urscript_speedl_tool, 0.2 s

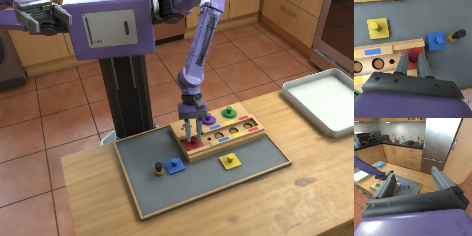R -374 421 881, 74 15 -66, -63 -18 -75, 94. L 25 827 801, 4 88 -48, -100 0 -8, 26. Camera 901, -3 67 74, 100 4 0

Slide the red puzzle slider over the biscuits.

speedl(in_tool([0.000, 0.000, 0.000, 0.00, 0.00, 0.00]), a=5) # right
rq_move(0) # right
speedl(in_tool([-0.032, -0.120, -0.017, 0.00, 0.00, 0.00]), a=5) # left
rq_move(183) # left
